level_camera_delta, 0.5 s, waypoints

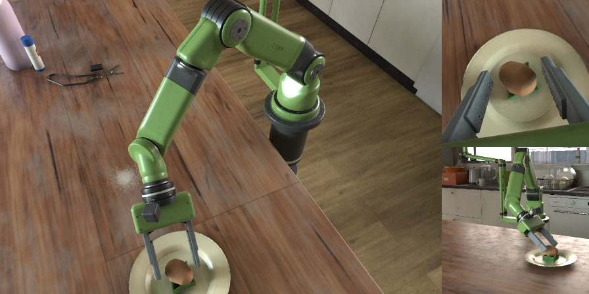R -82 652 251, 24 63 -74, -95 -1 -31, 65. Camera 1598, 0 76 65, 100 0 0

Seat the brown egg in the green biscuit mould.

R484432548500500500539
